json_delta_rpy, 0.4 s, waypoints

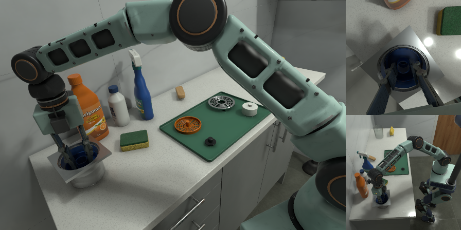R 433 463 69, 0 0 -100, 1 -100 0, 34. Base. Camera -78 347 474, 79 -28 -55, -38 -92 -9

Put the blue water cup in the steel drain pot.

{"arm": {"position": {"x": 0.3, "y": -0.2, "z": -28.2}, "rotation": {"roll": 0.1, "pitch": 0.0, "yaw": 0.0}, "grip": 0.21}, "base": {"forward": 0.0, "left": -0.2, "turn_left": 0.0}}
